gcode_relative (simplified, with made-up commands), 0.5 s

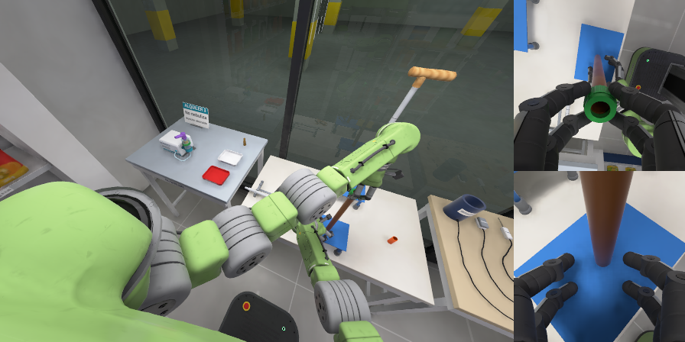R 569 -124 822, 48 -47 -74, -71 -71 0, 51, tips 19 -34 147, 18 33 147, -18 34 147, -18 -34 147. L 587 -148 1128, -2 0 -100, -98 -18 2, 18, tips 19 17 147, 18 -17 147, -18 -14 147, -18 18 147. Base. Camera 102 33 1663, 60 28 -75, 42 -91 0

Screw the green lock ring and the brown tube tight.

T1 G91 G1 X-0.2 Y0.4 Z0.5 A0.0 B0.0 C0.0 S51.9
T1 M100 (middle) 0.0 -0.2 -1.3
T2 G91 G1 X0.3 Y-0.1 Z-1.3 A-0.1 B-0.2 C-63.8 S0.0
T2 M100 (thumb) 0.2 -11.8 -4.3
T2 M100 (index) 0.0 15.2 -6.5
T2 M100 (middle) 0.0 12.4 -6.4
T2 M100 (ring) 0.0 -15.4 -6.0
